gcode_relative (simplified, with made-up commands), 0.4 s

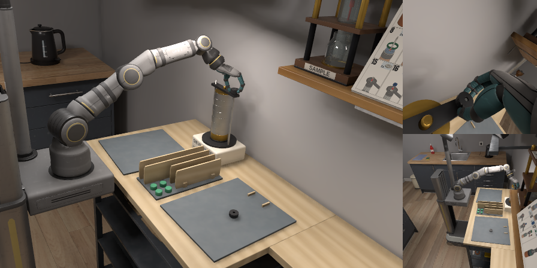R 692 -74 1171, 27 -4 -96, 48 -86 17, 26, tips 11 19 104, 20 57 105, 5 57 105. Base. Camera -255 -1155 1663, 54 72 -44, 82 -56 8

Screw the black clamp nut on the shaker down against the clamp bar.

G91 G1 X0.6 Y-0.7 Z0.1 A-2.4 B0.4 C8.5 S28.3
M100 (thumb) -4.4 -15.9 3.3
M100 (index) 1.0 7.9 1.9
M100 (middle) 0.0 6.4 1.3
